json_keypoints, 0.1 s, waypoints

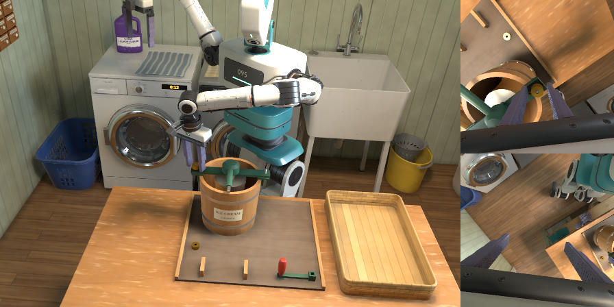R 343 -375 530, 0 0 -100, 0 100 0, 128. L 487 110 243, -14 -3 -99, 20 -98 0, 44. Base. Camera 1353 1078 1139, -61 -57 -55, -70 71 4
{"right": {"points": [343.5, -374.8, 650.3, 343.3, -448.8, 530.3, 343.3, -300.8, 530.3]}, "left": {"points": [503.4, 113.7, 361.7, 493.3, 79.0, 242.9, 480.5, 141.7, 242.9]}, "base": [0.0, 0.0, 0.000]}

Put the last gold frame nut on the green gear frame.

{"right": {"points": [343.9, -374.5, 650.1, 343.8, -448.5, 530.1, 343.8, -300.5, 530.1]}, "left": {"points": [503.5, 113.3, 362.7, 493.9, 78.5, 243.8, 480.5, 141.1, 243.8]}, "base": [0.0, 0.1, 0.000]}
